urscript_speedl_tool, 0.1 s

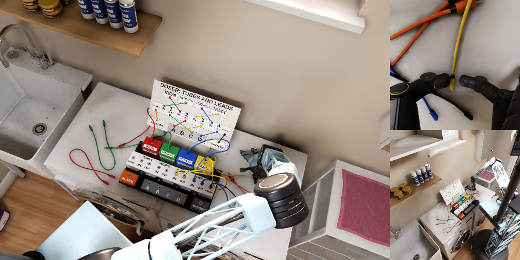R 360 1391 515, -2 100 8, -20 -8 98, 15, tips 0 -20 158, 30 120 161, 0 18 160, -30 120 161. Base. Camera 1401, 4 88 48, 100 -5 0

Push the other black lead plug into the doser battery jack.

speedl(in_tool([0.007, 0.015, -0.155, 0.00, 0.00, 0.00]), a=5)
rq_move(231)
set_thumb([0.000, 0.000, 0.000])
set_index([0.000, 0.010, -0.012])
set_middle([0.000, 0.000, 0.000])
set_ring([0.000, 0.000, 0.000])
set_base([0.000, 0.000, 0.00])
